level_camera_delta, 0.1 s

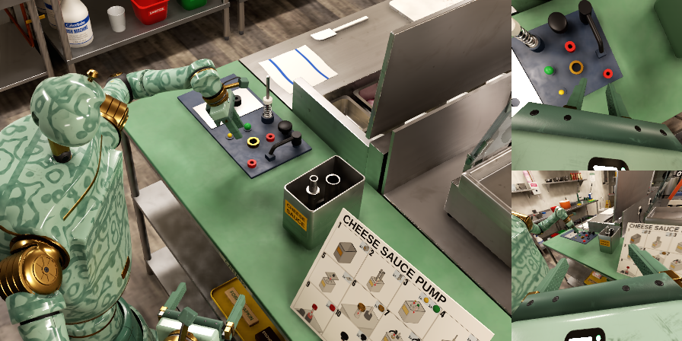R -92 1099 734, 32 19 93, 95 -11 -30, 110. L -58 1335 1457, 43 90 -4, -7 -1 -100, 36. Base. Camera 1450, 0 72 70, 100 1 0

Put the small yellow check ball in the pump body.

R500500500500500500500 L472515537501481502500 B500500500
